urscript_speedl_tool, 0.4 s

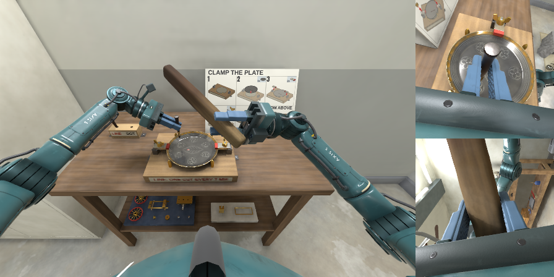R 23 216 301, -98 -14 -17, -17 97 19, 41. L -112 339 463, 85 52 1, 2 -1 -100, 12. Base. Head 0 41. Camera 483, 0 66 76, 100 0 0

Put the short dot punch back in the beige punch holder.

speedl(in_tool([0.000, 0.000, 0.000, 0.00, 0.00, 0.00]), a=5) # right
rq_move(181) # right
speedl(in_tool([0.063, 0.011, -0.079, 0.33, -0.01, -0.20]), a=5) # left
rq_move(255) # left
set_base([0.000, 0.000, 0.000])
set_head([0.00, 0.00])
